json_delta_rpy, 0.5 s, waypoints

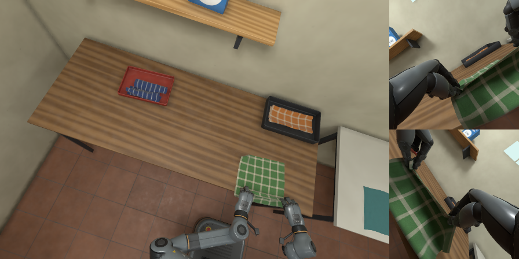R 449 -77 120, 58 1 -82, 73 46 51, 0, tips 18 38 125, 24 53 126, 6 48 125, -14 43 57. L 436 124 106, 54 -10 -84, -84 -3 -54, 0, tips 17 -39 125, 24 -52 125, 6 -50 125, -14 -42 56. Base. Camera 291 490 1146, 35 0 -94, 30 -95 11

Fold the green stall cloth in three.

{"right": {"position": {"x": 34.5, "y": 1.9, "z": -16.5}, "rotation": {"roll": -0.4, "pitch": 16.2, "yaw": 0.0}, "thumb": {"thumb_x": -0.3, "thumb_y": 16.1, "thumb_z": -5.5}, "index": {"index_x": -1.0, "index_y": -11.0, "index_z": -4.1}, "middle": {"middle_x": 0.0, "middle_y": -5.4, "middle_z": -2.8}, "ring": {"ring_x": 0.2, "ring_y": -0.8, "ring_z": 0.6}}, "left": {"position": {"x": 21.8, "y": 1.6, "z": -12.2}, "rotation": {"roll": -0.5, "pitch": 14.2, "yaw": -0.2}, "thumb": {"thumb_x": 1.3, "thumb_y": -15.2, "thumb_z": -4.9}, "index": {"index_x": -1.1, "index_y": 9.3, "index_z": -3.2}, "middle": {"middle_x": 0.0, "middle_y": 4.7, "middle_z": -2.4}, "ring": {"ring_x": 0.2, "ring_y": 0.8, "ring_z": 0.4}}}
